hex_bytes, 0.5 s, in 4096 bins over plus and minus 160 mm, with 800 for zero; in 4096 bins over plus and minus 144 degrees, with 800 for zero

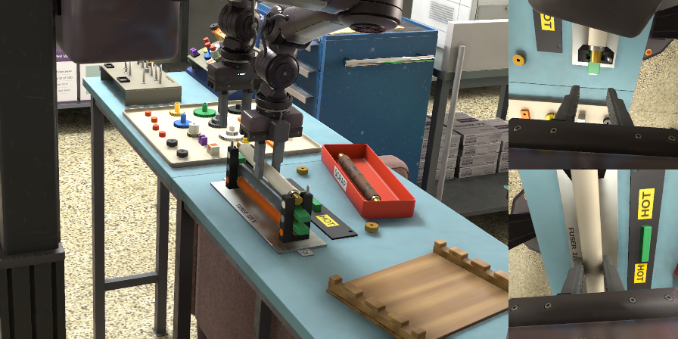R 63 613 1517, -2 100 4, 91 0 42, 25. L -8 569 1673, 0 100 0, -91 0 -41, 38. Base. Camera 706, 2 37 93, 100 -6 0

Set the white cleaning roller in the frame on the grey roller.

8057FD8738047F6801D918068007FF800800800A83800800800
